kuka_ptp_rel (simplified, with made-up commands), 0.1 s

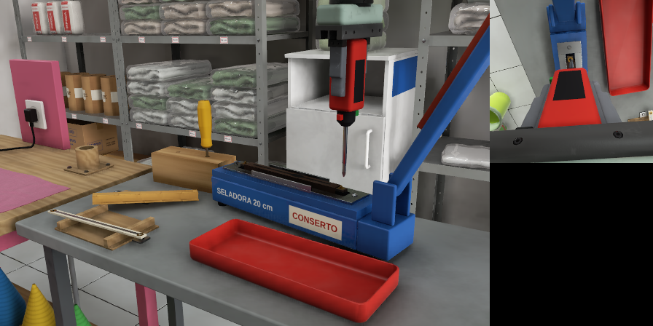R joints 58 59 32 44 -27 83 -101, 524 -500 1059, 0 1 -100, -91 41 0, 42. Torso joints 578. Base. Camera -240 -616 1169, 89 34 -29, 35 -94 -3

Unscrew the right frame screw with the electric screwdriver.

PTP_REL {A1 0.12, A2 0.58, A3 -0.13, A4 -1.09, A5 -0.02, A6 0.38, A7 -0.69}
GRIP(31.8)
